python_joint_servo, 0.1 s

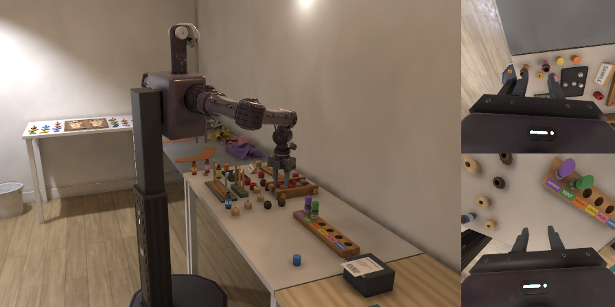R joints 85 90 -99 121 -78 -7 95, 336 -389 191, 0 0 -100, 43 -90 0, 40. L joints 100 91 -114 121 -78 -7 10, 335 389 190, 0 0 -100, 94 -35 0, 40. Torso joints 840. Base. Camera -610 -1633 809, 47 83 -30, 87 -49 0
right.servo_j([1.487, 1.576, -1.729, 2.111, -1.359, -0.127, 1.649])
right.gripper.move(0.040)
left.servo_j([1.747, 1.580, -1.988, 2.116, -1.361, -0.127, 0.170])
left.gripper.move(0.040)
torso.move(0.840)
base.move(0.000, 0.000, 0.000)

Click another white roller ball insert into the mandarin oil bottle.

right.servo_j([1.487, 1.579, -1.730, 2.112, -1.358, -0.128, 1.649])
left.servo_j([1.747, 1.580, -1.988, 2.117, -1.362, -0.128, 0.171])
base.move(-0.010, 0.030, 0.125)
